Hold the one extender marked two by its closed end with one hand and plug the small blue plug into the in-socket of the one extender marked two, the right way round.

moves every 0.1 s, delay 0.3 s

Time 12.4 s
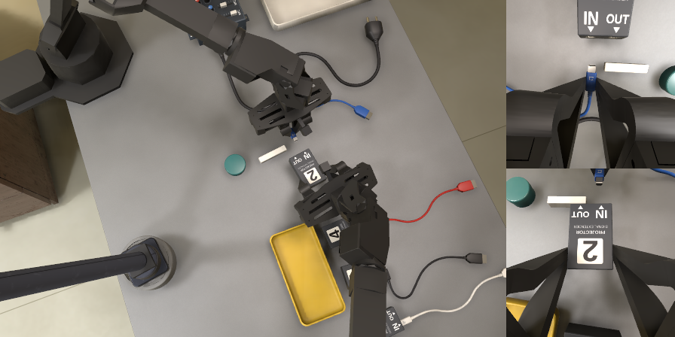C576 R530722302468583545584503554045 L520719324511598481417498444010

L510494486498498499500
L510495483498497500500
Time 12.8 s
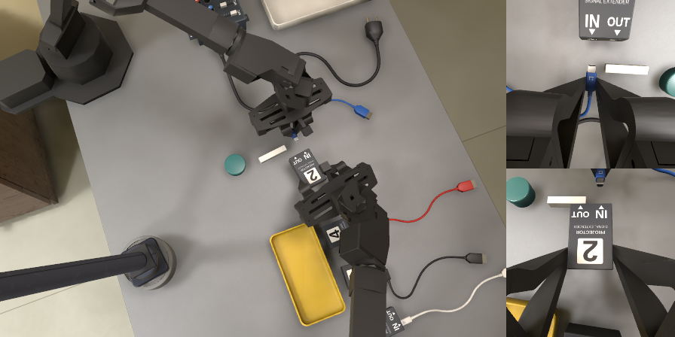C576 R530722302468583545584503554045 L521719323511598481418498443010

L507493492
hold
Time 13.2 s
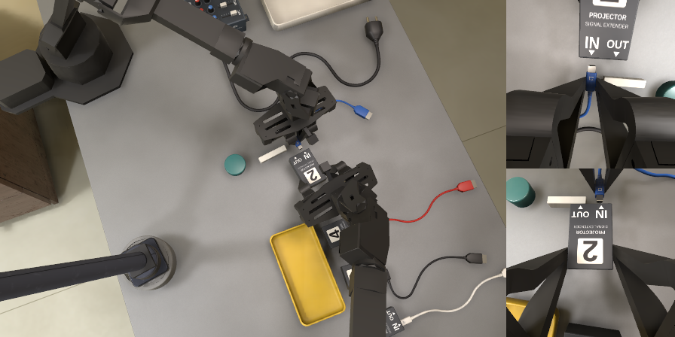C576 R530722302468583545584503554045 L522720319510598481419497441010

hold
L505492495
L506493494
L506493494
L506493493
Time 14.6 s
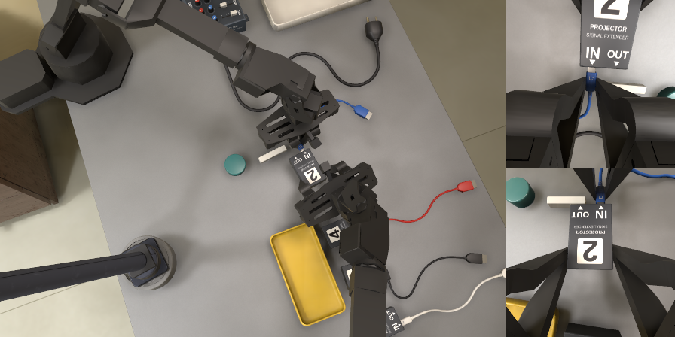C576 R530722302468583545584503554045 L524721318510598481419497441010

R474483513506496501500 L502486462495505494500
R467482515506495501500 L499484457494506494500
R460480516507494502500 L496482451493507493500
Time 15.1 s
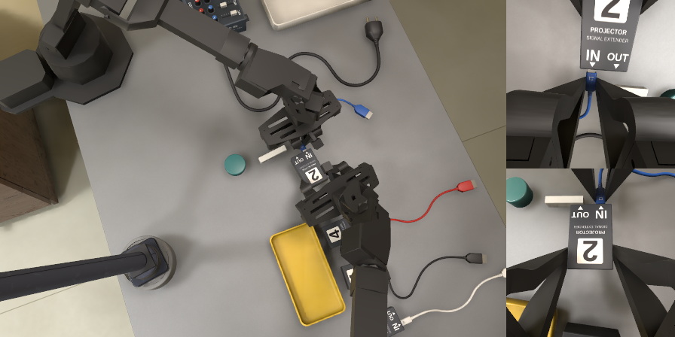C576 R531722302468583545585503553045 L525721318511597480419497441010

hold
hold
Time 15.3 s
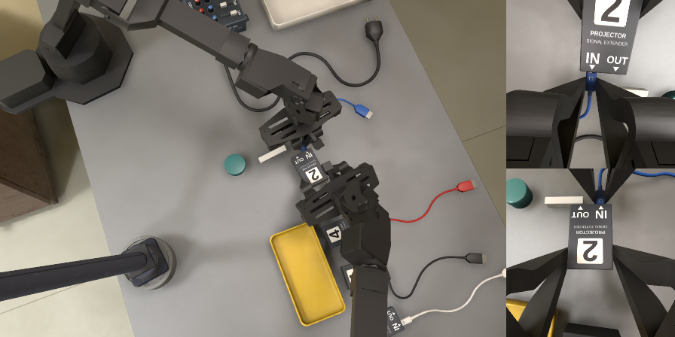C576 R531722302468583546585503553045 L525721317512597480419498441010

hold
R462482513506492501500 L493484456494506496500
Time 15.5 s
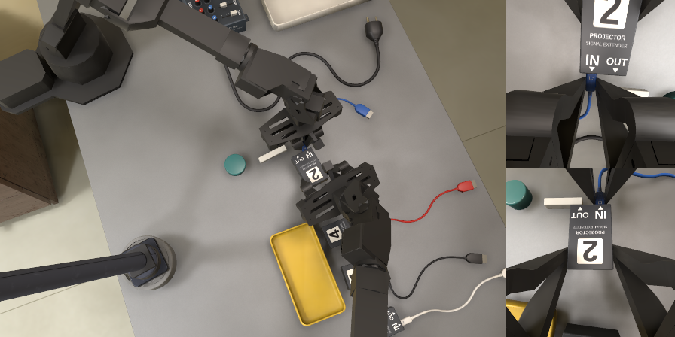C576 R531722303468583546585503552045 L526721317512597480419498442010

R471484511505494500500 L495486465496505497500
R480486508504495500500 L496488475497503498500
R489488505503496499500 L498490485499501498500
R498490502502498499500 L499492496501500499500
R505492500501499499500 L501493505502499500500
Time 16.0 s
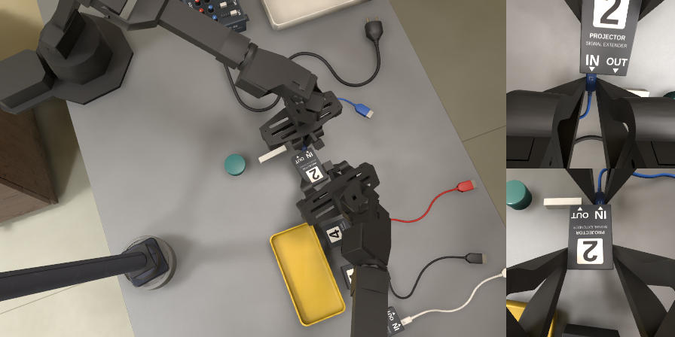C576 R531722303468583546585503552045 L526721317512597480419498442010

R507492500501500499500 L502493508
L504493508501499499500
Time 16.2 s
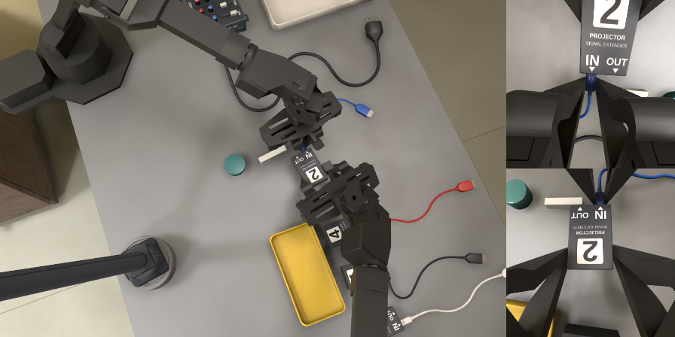C576 R531722302468583546585503553045 L525721317512597480419498441010

hold
hold
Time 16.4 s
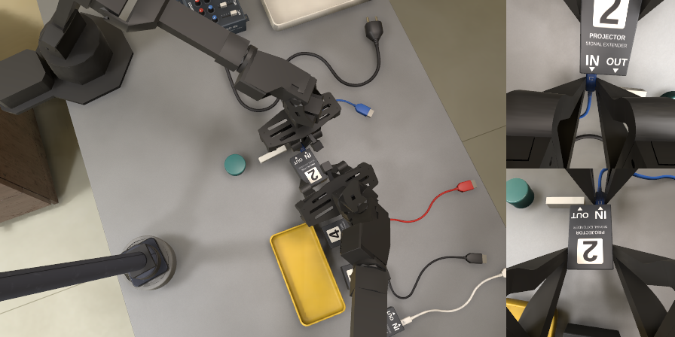C576 R530722302468583545584503554044 L524721317511598481419497441010

R501491502
R501495503 L504495501
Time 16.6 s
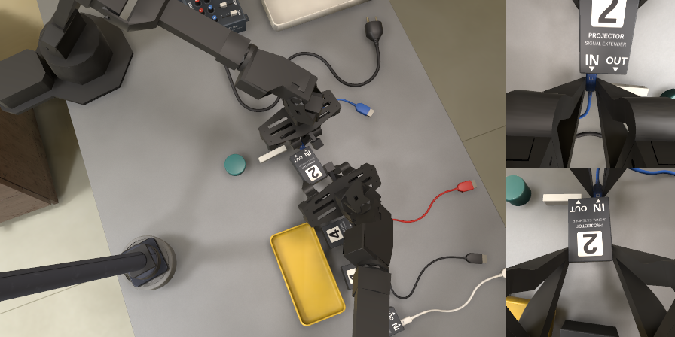C576 R532722302469583545585503553044 L525721318510598482420497440010

R502503503503500499500 L505502501499500497500
R502510504 L506508501
R501514503 L504512501
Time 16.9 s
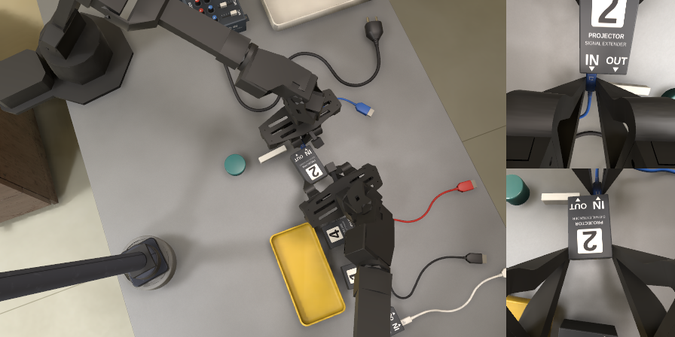C576 R532722302469583545585503553044 L525721319510598482420498440010

R501513502 L503512501
R501510501 L502509500
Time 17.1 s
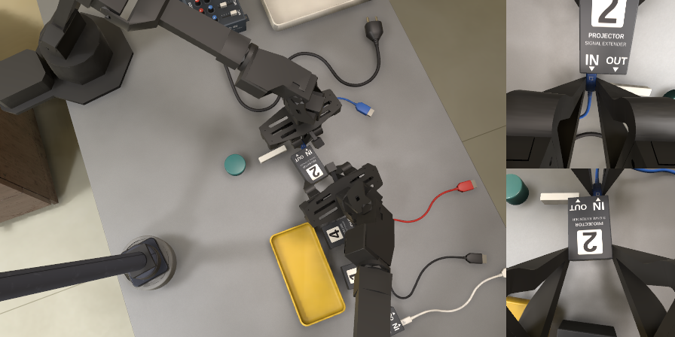C576 R533723302469583546585502553044 L525722319511598482420498440010

R501506501 L502505500
R501502502
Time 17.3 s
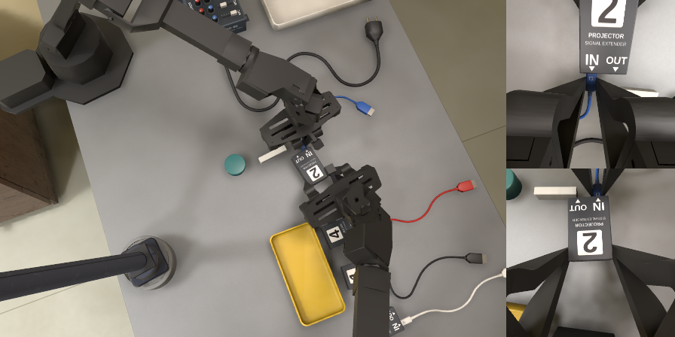C576 R533726302469583547585502553044 L525725319512598482420499440010

hold
hold
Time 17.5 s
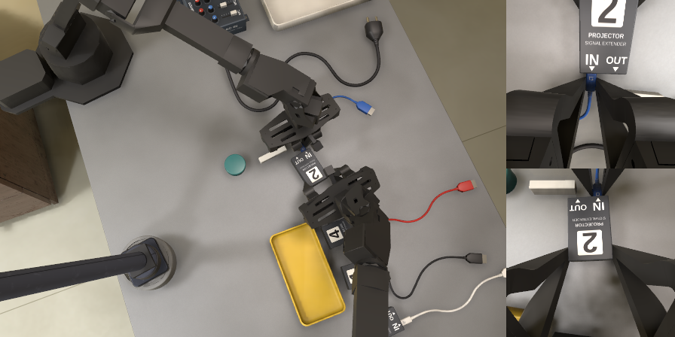C576 R533728302469583547585502553044 L525727319512598482420499440010

R502494502502500499522 L503494501499500498514
R503491503 L505493501499500497500
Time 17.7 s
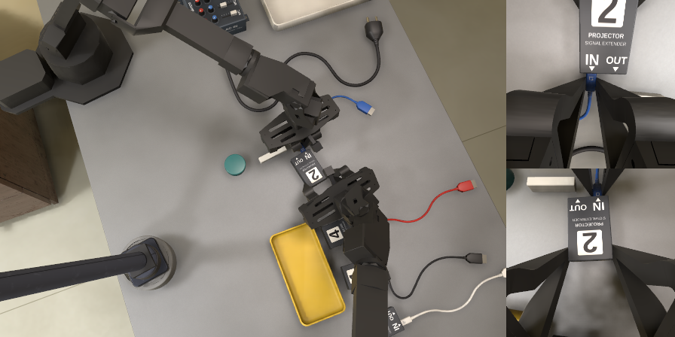C576 R533729302469583547585502553044 L525728319512598482420499440010

R503491503503500499500 L505492501
R504488503 L504490502
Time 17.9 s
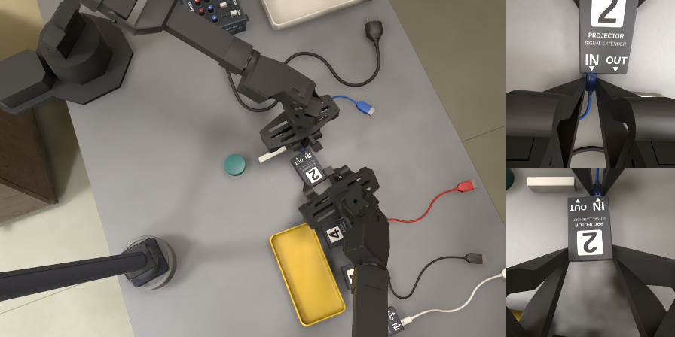C576 R533729302469583547585502553045 L525728319512598482420499440010

R505476502504500499500 L503478504499500497500
R507461500 L501463508499500496540
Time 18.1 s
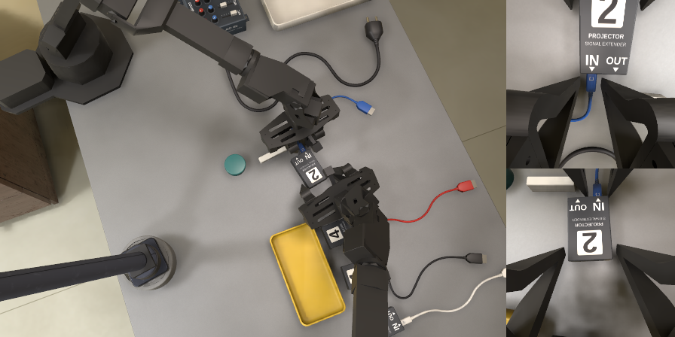C576 R533729302469583547585501553062 L526728319512598482420499440024

R509446496 L497447513499500496540
R511436493505500499500 L493436519499500495533
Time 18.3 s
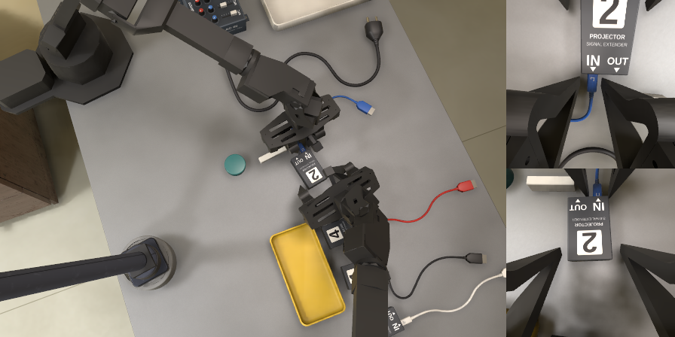C576 R533729302469583547584501554066 L526728319513597482420499440024

R513432493506500498500 L487436525
R513432493506500498500 L484442528499499497500
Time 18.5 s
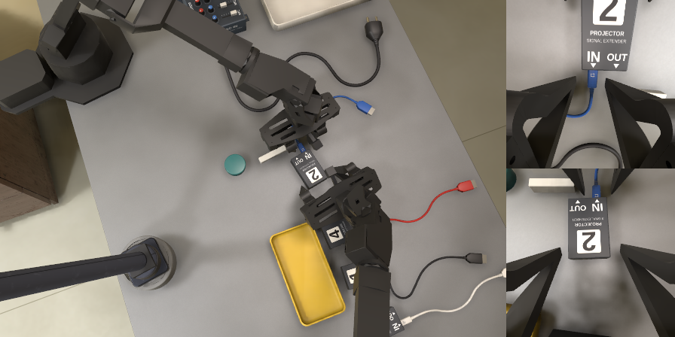C576 R534727302469583546584501554066 L525725320512598482420499440037

R511439493 L484451527
R508447495 L487460524
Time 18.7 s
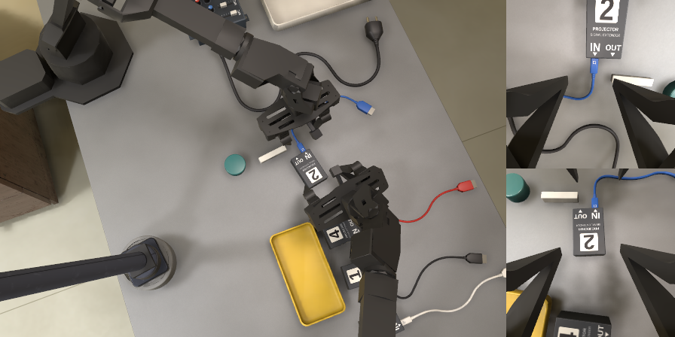C576 R535719300469583547584501554066 L524717323513597482420500441055

R506459498 L491471516
hold
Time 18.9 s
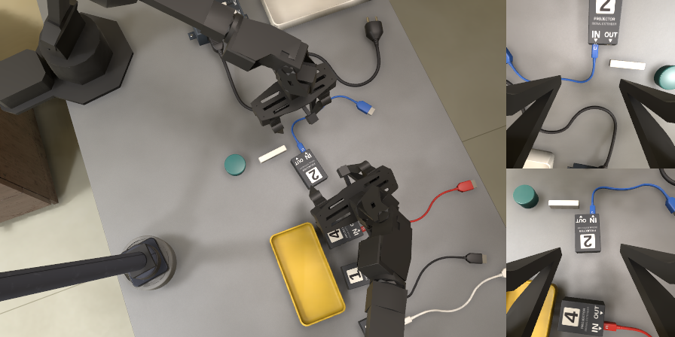C576 R537711298469582548584500554066 L521709327514597482420500440066

hold
L499486500
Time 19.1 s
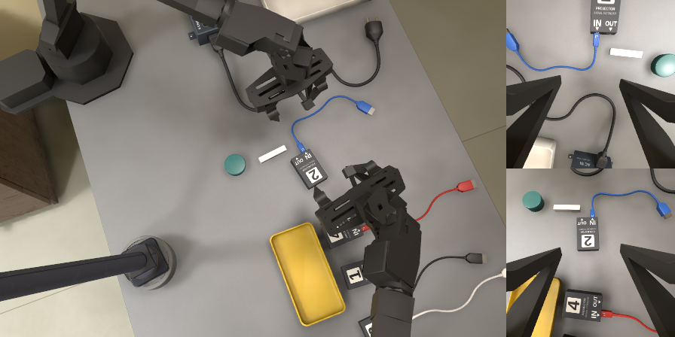C576 R538706297469582548584500554066 L519705331514597482420500440066

hold
hold
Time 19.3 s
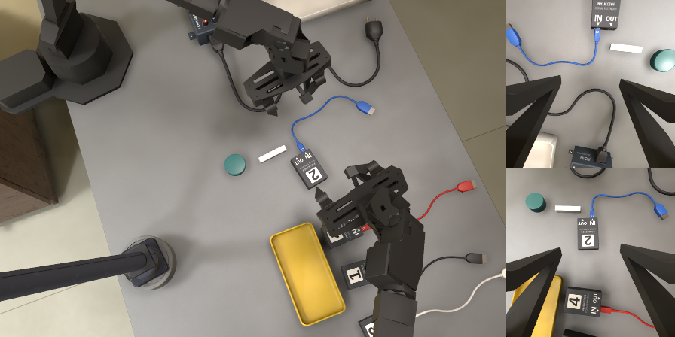C576 R538705296469582548584500554066 L518704332513597482420500440066

hold
hold
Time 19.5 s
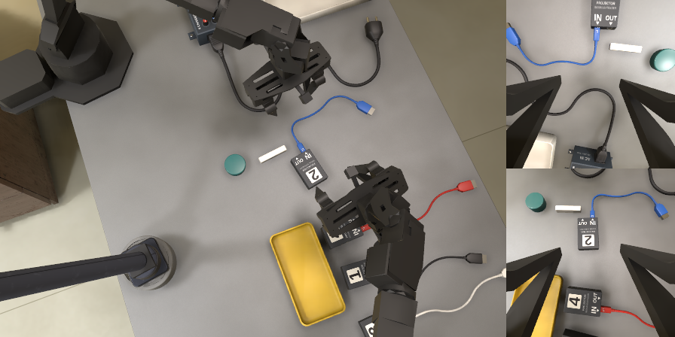C576 R538705296469582548584500554066 L518704332513597482420500440066

hold
R502478504505501499500
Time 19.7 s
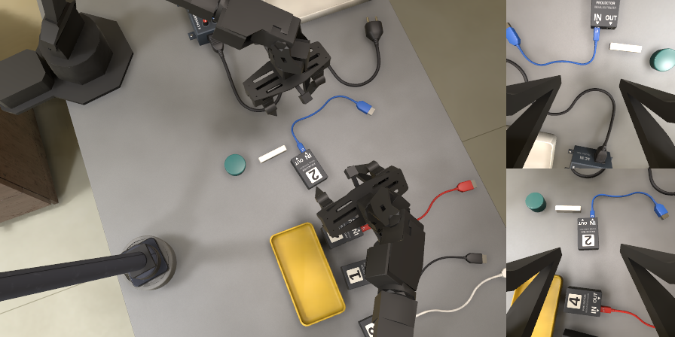C576 R538705296469582548584500554066 L518704332513597482420500440066

hold
hold
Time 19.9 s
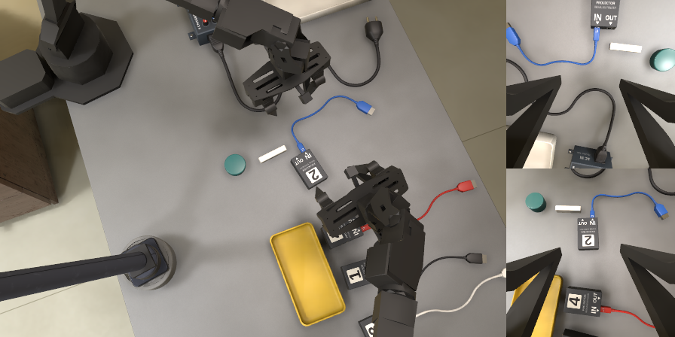C576 R538705296469582548584500554066 L518704332513597482420500440066

hold
hold
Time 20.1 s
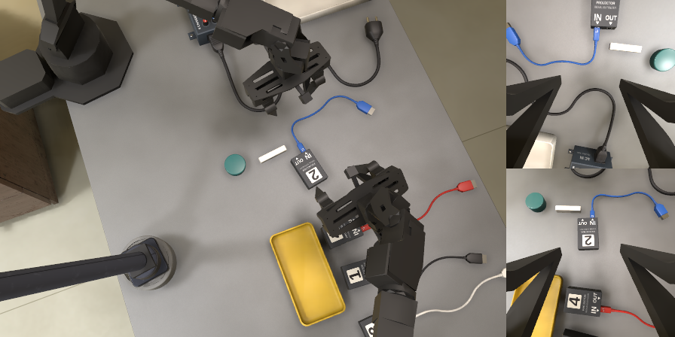C576 R538705296469582548584500554066 L518704332513597482420500440066

done
